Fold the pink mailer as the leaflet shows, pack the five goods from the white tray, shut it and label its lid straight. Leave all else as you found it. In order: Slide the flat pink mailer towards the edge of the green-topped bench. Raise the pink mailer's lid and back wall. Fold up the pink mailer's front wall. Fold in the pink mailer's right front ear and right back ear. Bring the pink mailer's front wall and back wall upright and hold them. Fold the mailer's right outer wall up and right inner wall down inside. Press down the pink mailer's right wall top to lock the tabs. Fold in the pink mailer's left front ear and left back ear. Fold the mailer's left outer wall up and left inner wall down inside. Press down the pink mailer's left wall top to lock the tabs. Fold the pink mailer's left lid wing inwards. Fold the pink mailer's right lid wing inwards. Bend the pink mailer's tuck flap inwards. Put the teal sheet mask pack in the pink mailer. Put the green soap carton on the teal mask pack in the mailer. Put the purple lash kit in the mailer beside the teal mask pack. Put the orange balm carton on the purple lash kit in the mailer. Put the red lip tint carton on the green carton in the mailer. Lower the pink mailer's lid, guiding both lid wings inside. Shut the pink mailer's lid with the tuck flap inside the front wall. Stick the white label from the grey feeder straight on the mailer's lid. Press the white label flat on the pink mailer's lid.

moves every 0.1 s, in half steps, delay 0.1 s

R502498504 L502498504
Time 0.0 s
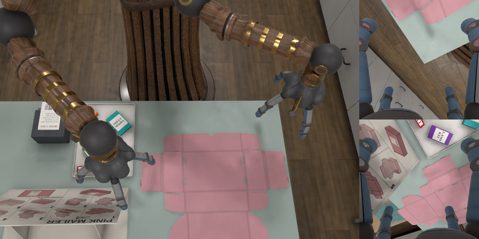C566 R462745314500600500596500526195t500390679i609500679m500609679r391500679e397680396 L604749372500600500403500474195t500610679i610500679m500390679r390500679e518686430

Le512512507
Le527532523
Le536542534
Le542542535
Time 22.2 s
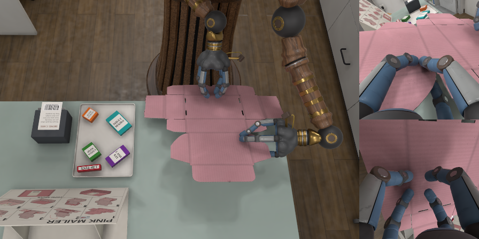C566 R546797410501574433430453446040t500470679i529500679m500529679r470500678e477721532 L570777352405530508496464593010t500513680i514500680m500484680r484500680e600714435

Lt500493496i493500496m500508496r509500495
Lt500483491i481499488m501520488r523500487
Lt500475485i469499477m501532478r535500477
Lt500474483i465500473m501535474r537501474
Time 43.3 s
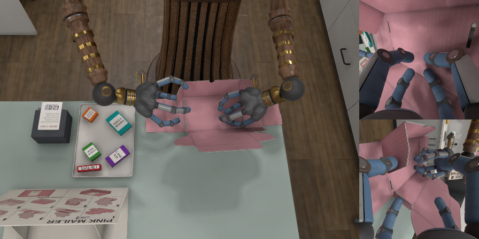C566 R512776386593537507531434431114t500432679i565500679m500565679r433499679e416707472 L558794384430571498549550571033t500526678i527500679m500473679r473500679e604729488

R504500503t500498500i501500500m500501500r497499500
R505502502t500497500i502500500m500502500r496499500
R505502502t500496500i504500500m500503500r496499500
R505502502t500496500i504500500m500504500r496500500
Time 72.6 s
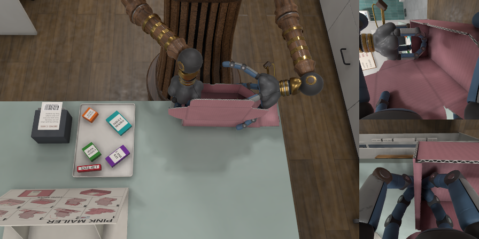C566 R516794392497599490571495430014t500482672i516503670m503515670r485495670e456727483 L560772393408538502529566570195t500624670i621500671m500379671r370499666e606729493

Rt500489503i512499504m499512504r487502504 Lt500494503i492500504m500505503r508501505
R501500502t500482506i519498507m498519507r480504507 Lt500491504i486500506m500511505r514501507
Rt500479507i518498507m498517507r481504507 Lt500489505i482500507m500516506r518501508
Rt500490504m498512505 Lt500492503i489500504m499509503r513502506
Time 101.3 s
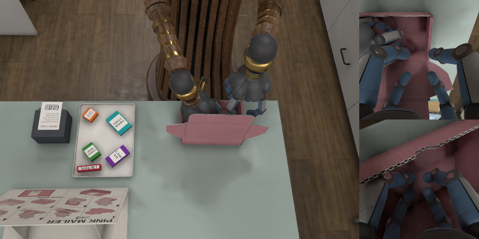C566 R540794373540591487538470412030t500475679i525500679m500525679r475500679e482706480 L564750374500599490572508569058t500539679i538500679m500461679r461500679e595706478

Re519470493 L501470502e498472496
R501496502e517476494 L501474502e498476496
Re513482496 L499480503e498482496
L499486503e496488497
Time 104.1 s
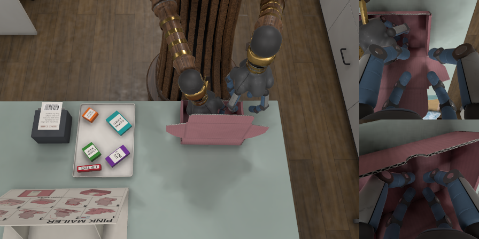C566 R545793374537592488552469420030t500475679i525500679m500525679r475500679e487698477 L564743374500599490572508569058t500539679i538500679m500461679r461500679e595698478

R504498500497494504500e498498492
R504498500496494502500
R501498502497494504500
R502498504499492503500
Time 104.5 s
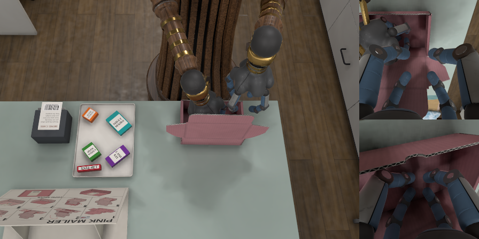C566 R546793373536593488555469423030t500475679i525500679m500525679r475500679e487698476 L564743374499599490572508569058t500539679i538500679m500461679r461500679e595698478

R504498503499492503500
R501500502497494504500e496500491
R501500502497496504500
R499500503497494504500
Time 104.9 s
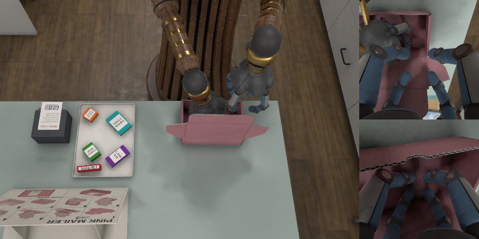C566 R546793373534593489560470426030t500475679i525500679m500525679r475500679e487698475 L564743374499599490572508569058t500539679i538500679m500461679r461500679e595698478

R500498504499494503500
R502498504499496503500
R501500502499496503500
R499500503498496501500
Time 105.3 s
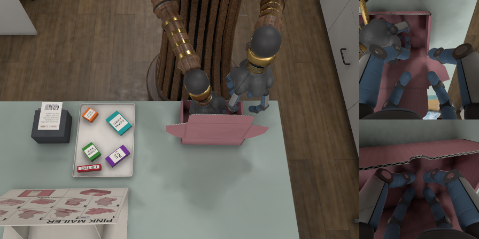C566 R546793374532594489563470428030t500475679i525500679m500525679r475500679e487698475 L564743374500599490572508569058t500539679i538500679m500461679r461500679e595698478

R499500503498496501500e494500492
R497500504
R496500502499498503500
hold
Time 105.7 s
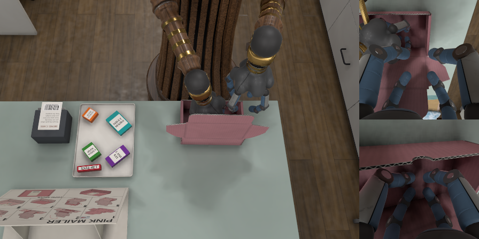C566 R546793374531594489565470430030t500475679i525500679m500525679r475500679e486698474 L564743374499599490572508569058t500539679i538500679m500461679r461500679e595698478

R502498504500496500500
hold
hold
hold
R501502502t500495500i505500500m500505500r495500500 L547516491505500524500t500495500i496500500m500504500r505500500
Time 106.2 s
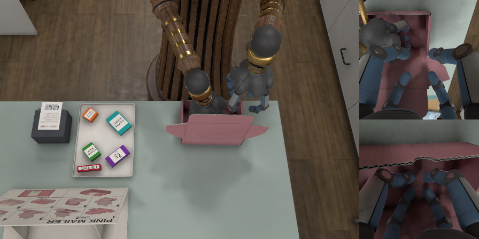C566 R546793374531594490567471431030t500475679i525500679m500525679r475500679e486698474 L564743374499599490572508569058t500539679i538500679m500461679r461500679e595698478

R504502503 L592534478510502548500t500489500i490500500m500510500r511500500
R507502501499500503500 L611540473511502559500t500488500i488500500m500511500r513500500
R509502500 L609538472509502560500t500488500i488500500m500512500r513500500
R505504502 L595536467506500557500t500488500i488500500m500512500r513500499
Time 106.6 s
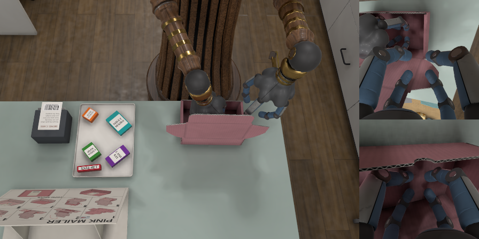C566 R546794374531595490567471431038t500471679i529500679m500529679r471500679e486697474 L578749370472596496568523569041t500529679i531500679m500468679r470500679e598698476

R501506502 L577534462504500554500t500488500i488500500m500512500r513500499
R499508503 L551526459503500547500t500494500i489500500m500512500r506500500
R499512503t500498501 L529520455501500539500t500495500i494500500m500506500r506500500
R498514501 L518518454500500533500t500498499i497500499m500502499r502500499
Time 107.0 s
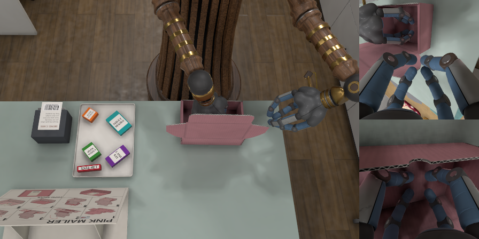C566 R547794374530595490567472431037t500472678i529500679m500529679r470500679e487697473 L594756362435576500554546570015t500516679i518500680m500481679r483500679e599694457

R500516500t500496503 L502516450501498529500t500493497i493500496m500506496r509500496
R500516500t500494504 L471514441501498520500t500499500i499500500m500502500r502500500
Rt500492505 L448510452500500509500
Rt500490505r499499500 L447502497i501500501
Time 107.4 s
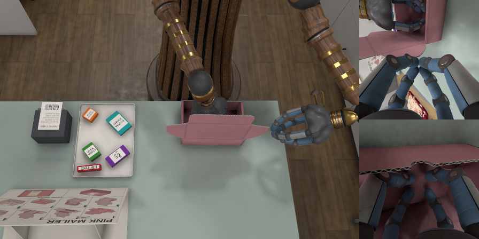C566 R547795374529595490567472431034t500476676i529500679m500529679r471501679e487697472 L593760350419558501541557571006t500512678i513500678m500487678r488500678e604685437

Rt500489506 L456500541
Rt500487506 L463502576499498498500
Rt500485507 L462504587i504498502
Rt500484507r499499501 L456508584
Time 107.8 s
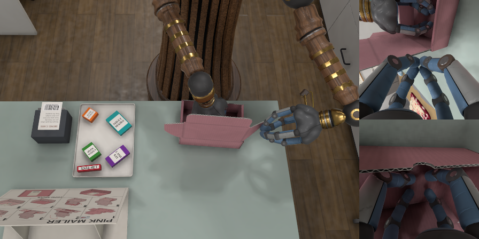C566 R547795373529595490567472432033t500477676i529500679m500529679r471500678e487697472 L583760357418557501541558571008t500514679i511500678m500486679r486500679e599692451

Rt500483507 L450508566i504499502
Rt500481508 L447506541
Rt500480508 L453502518i505500502
R500516509t500479508 L474500506
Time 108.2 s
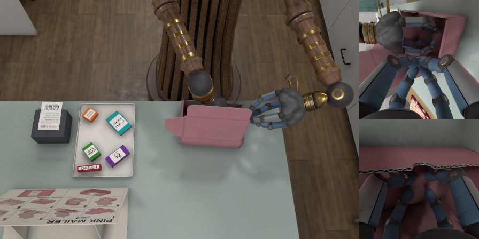C566 R547795373530595489567471432033t500476676i529500679m500529679r471500679e487697472 L574762368419558500541558571008t500514679i513499679m499486679r486500679e598695464

Rt500478508r499500500 Li501500500
Rt500477508 Li498501499m501499500
Rt500476508r500501500 L510496497
L537492484
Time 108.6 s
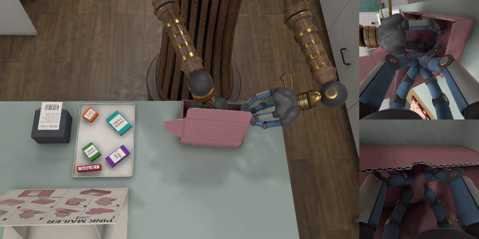C566 R547795373529595489567471432035t500475677i529500679m500529679r470499679e487697472 L571762369418557500541558571007t500514679i516499680m499487679r486500679e598696465

Rt500475509 L558488474m501498501
L567488468
L558490474
Rt500475508 L531494487
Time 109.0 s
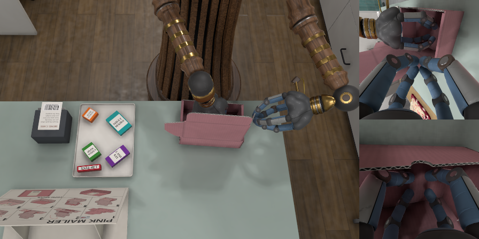C566 R547795373530595489567471432036t500474677i529500679m500529679r470500679e487697472 L584760363418557500540558571008t500514679i514501679m500486679r486500679e600692453

Lm500501500
Rt500475508
Rt500475508
hold
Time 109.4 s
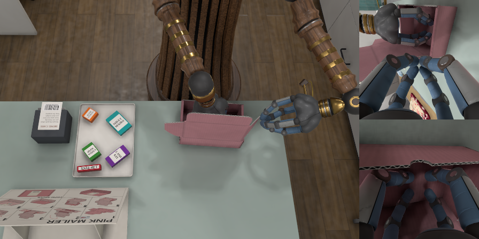C566 R548795372529595489567471432037t500473677i529500679m500529679r470500679e487697472 L586760362418557500541558571008t500514679i514500679m500486679r486500679e600692453

hold
L497498499
hold
Rt500475508
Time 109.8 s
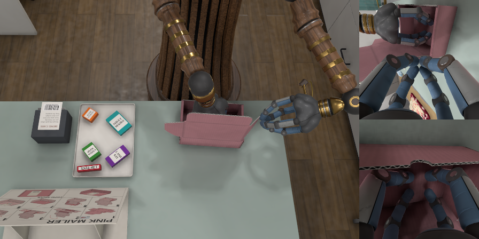C566 R548795372530595489567471432037t500473677i529500679m500529679r470500679e487697472 L586760362418557500541558571008t500514679i514500679m500487679r486500679e600692453

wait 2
R495504513t500474508
R494488512503504496500t500489506i497500500m500496500r503500500 L498498505499500498500t500502500i502500500m500497500r498500500
R483480506503516492500t500501500i495500498m500495498r504500498 L498500523498502492500t500506500i506500500m500494500r494500500
R470474501506528488500t500519492i483500492m500482492r517500492 L497502544500504487500
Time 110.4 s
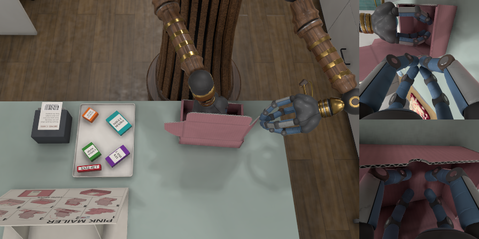C566 R547793373530595490566472431047t500463682i529500679m500529679r471500679e487697473 L586760362418558500541558571008t500514679i514500679m500486679r486500679e600692453

R465466497506534486500t500531485i471500483m500471483r529500484 L497502553499506485500
R464464495506536486500t500525487i472500483m500472483r528500484 L496502551498506483500
R461464497506530486500t500495505i508500507m500508507r491500507 L484506545498506483500t500506500i506500500m500493500r493500500
R455462499504520485500t500491507i511501509m500510509r489501509 L466508534498504481500t500508500i507500500m500492500r492500500
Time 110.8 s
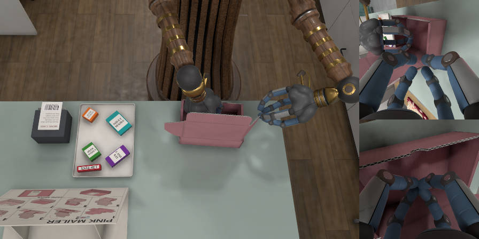C566 R541786372536592486545470416003t500487671i510499669m500510670r490499670e484698479 L586761372426567503550553568019t500520679i520500679m500481679r481500679e600696466

R444456503501506484500t500493506i509501508r491501508 L433510517493500477500
R435450507497494486500t500500501i501501500m500500501r500500501 L402510505491500473500
R428448513496490487500t500511494i485500491m500484491r516500491 L387510501490500474500
R428448513496488487500t500504500i498500500m500498500r503500500 L386514499490498474500t500502500i503500500m500498500r498500500
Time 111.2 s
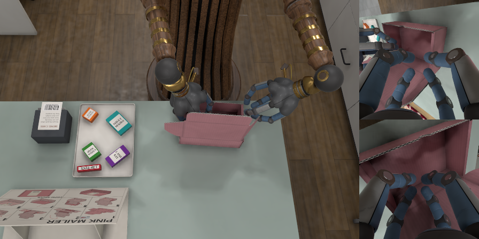C566 R530776373545588484536466413020t500479678i519500678m500519679r480500679e481699486 L573763376439579501560545566034t500527679i526500679m500474679r473500679e601698478

R427450509497486484500i501500503m500500502r500500502 L394522498490498474500m500497500r497499500
R421456503496484482500r497501504 L404534495490498476500
R412470494497482479500t500500501m500502501r498500501 L421558494492498479500
R404480486497480475500t500506497i492500495m500491495r509500495 L438580492496498482500
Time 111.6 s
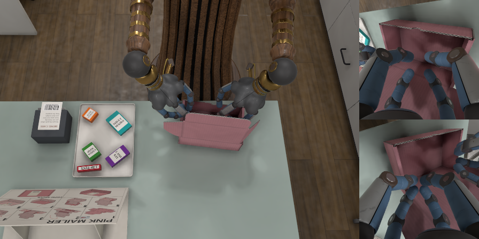C566 R513765375556582486539459418013t500483678i517500678m500515678r484500678e480699488 L550769375456590495568537563038t500529679i529500679m500471679r471500679e599698481

R400486482498480472500t500501500i499500500m500499500r501500500 L452592492497498486500
R405488477497480475500t500502499i496500498m500496498r504500498 L459590493498498487500
R432490464497486479500t500508496i488500493m500488493r512500493 L477568498498498492500
R458490449498494483500t500501502i499500502m500501502r500500502 L494544501
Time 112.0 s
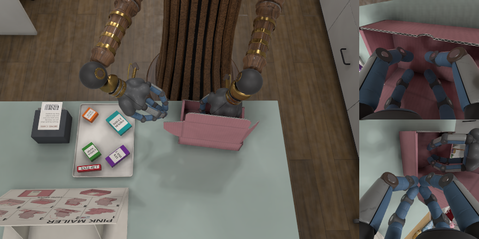C566 R493761371572569493542448425008t500485678i514500677m500513677r487500677e477698473 L539788373467594493571529563039t500529679i529500679m500470679r470500679e593697474

R473490444499498485500t500505498i493500496m500492496r508501496e470476410 L502530504
R485492441500500487500t500498502i504501503m500503503r497501503 L504524503
R522498436t500500501i501500501m500502501 L504518503t500503501
R562504439500500500500t500499501
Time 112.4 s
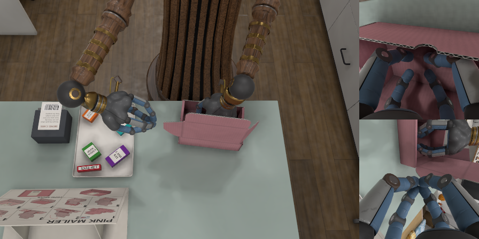C566 R486759359581558494536442427004t500487678i512500677m500511677r489500677e471693455 L538795373469595492572529564035t500525677i529500679m500470679r470500679e591696472

R569504473 Lt500507503r500501500
R556500515 Lt500509504
R544500554i502501501 Lt500510505
R541502580i504502502 Lt500511506
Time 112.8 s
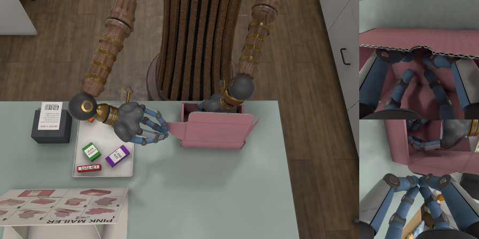C566 R497760352581558495536443426008t500486679i511498677m500514679r486500679e473692451 L538795372469595492572528564034t500524676i529500679m500470679r471500678e591696472

R549506583i504502502 Lt500512506r498501501
R556508570 Lt500514506
R556508542i504501502 Lt500515506
R553504517i505500503 Lt500516507
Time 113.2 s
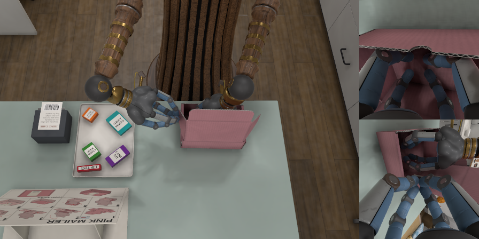C566 R507761368581559494536443427009t500486679i512500678m500514679r486500679e477697470 L538795372469595492572529563034t500524676i529500679m500470679r471500679e591697472

R533500504 Lt500517507
R512500503 Lt500518507r498500500
Ri499500499 Lt500518507r499500500
R496498500i498500499m501501501 Lt500519508
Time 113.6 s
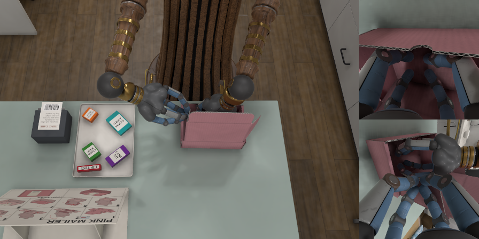C566 R514762370581558494536443426007t500486679i516500680m500513678r486500679e478697473 L537795372469595492572529563035t500525677i529500679m500470679r470501679e591696472

R471494490 Lt500520508r501499500
R446488480 Lt500521508
R432488475
R433490477 Lt500521508
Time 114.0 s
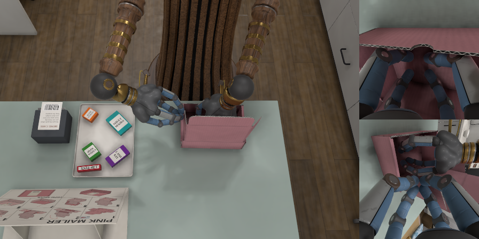C566 R508761368581558494536442427008t500486679i514500680m500513679r486500679e477697470 L537795372469595492572529563036t500526677i529500679m500470679r470500679e591696472

R460494486 Lt500522508
Lt500523508
hold
L505518511t500522507
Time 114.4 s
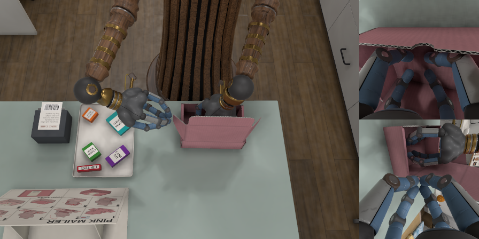C566 R498760364581558494536442427008t500486679i514500680m500514679r486500679e475695464 L537795371469595492572529563037t500527678i529500679m500470679r470500679e591696472

hold
R501498502 Lt500523507
R496498502t500495500i505500499m500506500r495500500 L505508511
R487498502t500489500i511500499m500511500r489500500 L505494511
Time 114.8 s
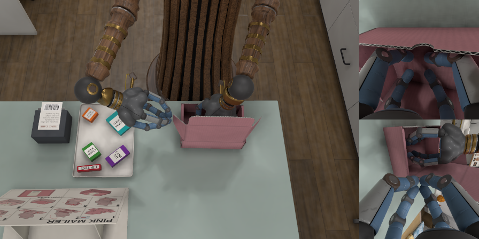C566 R498760364581558494536442427008t500486679i514500680m500514679r486500679e475696464 L537795371469595492572529563037t500527678i529500679m500470679r470500679e591696472

R485500514496500506500t500484500i516500500m500516500r484500500 L506478508501498502500
R492502535490500520500t500482500i519500500m500518500r481500500 L506462504t500514504
R501502553486500531500t500486500i515500501m500515500r485500500 L504448498501496502500t500501500
R505502560485498534500r490500500 L503440496500496500500t500485496
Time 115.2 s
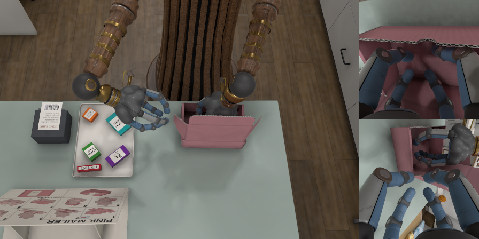C566 R495760367577563492540443428038t500470679i528500679m500528679r472500679e476697470 L538790372469595492571529564059t500549684i529500679m500470679r470500679e593697474

R504504558484498532500 L505442497500496500500t500482495
R501506553484500532500 L505444496500496500500t500486496
R509508542486500531500 L509438496t500500498i507500500m500494500r494500500
R521508525491502527500 L520426499499498498500t500508499i511500500m500490500r490500500
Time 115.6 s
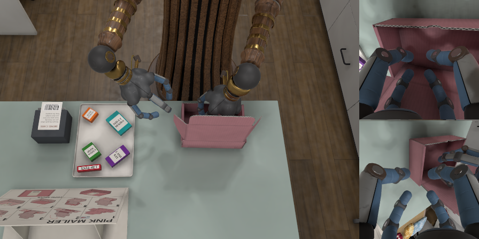C566 R495762379559579484555447435055t500462679i537500679m500537679r462500679e479699491 L538777371469595490569529566042t500532680i529500679m500470679r470500679e594697476

R530508512494504525500 L532416507499498494500
R536510505496504524500 L538410510499498494500
R540510500495506522500 L541406511499500494500
R540508500495506522500 L542406513498500492500
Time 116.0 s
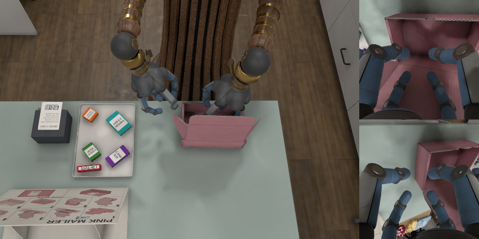C566 R501765382540589479564456436055t500462679i537500679m500537679r462500679e480698502 L545756372473596488569528567059t500540679i540501679m500461679r461500679e597698479

R540508500496506524500 L539406512498500492500
R539510499498506523500 L537406509498498492500
R535512494497506521500 L529408495497498488500
R528516489497504521500 L513412472491498482500
